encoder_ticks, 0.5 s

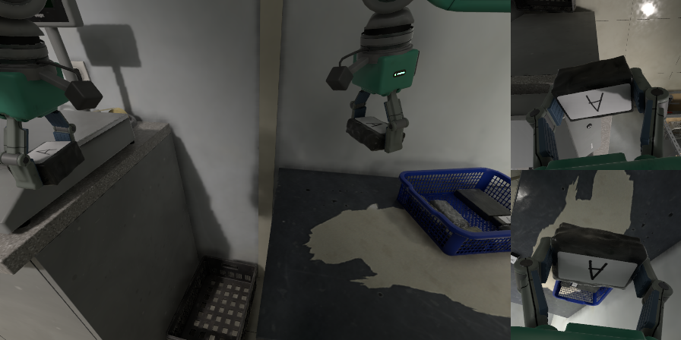R joints 135 43 66 103 -64 -99 142, 457 -299 333, 0 -18 -98, 100 3 0, 83. L joints 157 11 30 100 -32 -70 118, 468 204 329, 4 17 -99, -98 18 -1, 68. Torso joints 232. Base. Head -12 33. Camera 130 -21 505, 82 -17 -55, -21 -98 0
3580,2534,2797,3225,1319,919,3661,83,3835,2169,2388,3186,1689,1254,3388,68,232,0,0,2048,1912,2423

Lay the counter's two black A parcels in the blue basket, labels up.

3580,2544,2795,3227,1315,920,3655,74,3834,2159,2393,3180,1692,1250,3392,58,232,0,-2,2048,1913,2423
